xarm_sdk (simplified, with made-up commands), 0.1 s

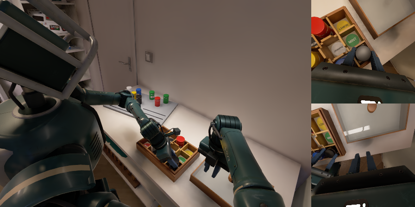R 469 -223 1012, 0 0 -100, 26 -97 0, 20. L 425 -69 921, 46 -26 -85, -49 -87 0, 43. Base. Camera 127 -414 1500, 42 74 -53, 88 -48 2
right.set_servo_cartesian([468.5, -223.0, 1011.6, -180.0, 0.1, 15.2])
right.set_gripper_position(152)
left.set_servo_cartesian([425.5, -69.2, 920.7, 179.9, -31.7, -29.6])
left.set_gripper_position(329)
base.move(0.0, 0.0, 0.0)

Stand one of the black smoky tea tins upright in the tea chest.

right.set_servo_cartesian([468.8, -223.0, 1011.8, -180.0, 0.0, 15.2])
left.set_servo_cartesian([425.4, -69.3, 919.6, 180.0, -31.6, -29.7])
left.set_gripper_position(406)
base.move(-0.2, 0.1, 0.0)
